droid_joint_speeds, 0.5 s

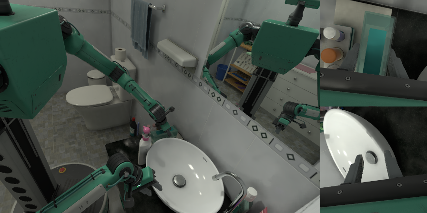R joints 9 32 -31 115 10 -71 123, 558 -220 184, 62 5 -78, -77 -12 -62, 40. L joints 39 29 -66 82 20 -73 79, 652 210 85, 42 19 -89, 43 -90 0, 51. Torso joints 738. Base. Camera 487 -559 852, 10 80 -60, 99 -3 13

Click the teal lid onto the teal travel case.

[0.00, 0.00, 0.00, 0.00, 0.00, 0.00, 0.00, 0.64, 0.03, 0.36, 0.11, 0.58, 0.17, -0.29, -0.01, 0.60, -0.001, 0.000, 0.000, 0.000]
